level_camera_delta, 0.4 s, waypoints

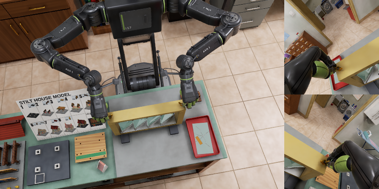R -242 1068 389, 3 99 -11, 15 -11 -98, 0, tips 15 40 125, 21 53 126, 4 50 125, -12 47 122, -27 49 109. L 147 1068 451, 2 99 -12, -17 12 98, 0, tips 13 -40 124, 21 -52 126, 4 -53 124, -12 -48 121, -28 -50 109. Base. Camera 2107, -6 90 43, 100 6 0

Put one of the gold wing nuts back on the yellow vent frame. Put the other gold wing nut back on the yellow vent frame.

R499500498500487500500t500502500i500498500m500500500l500500500 L501499499501529500500t501498500i500501500m500499500r500500500l500500500 B500500500
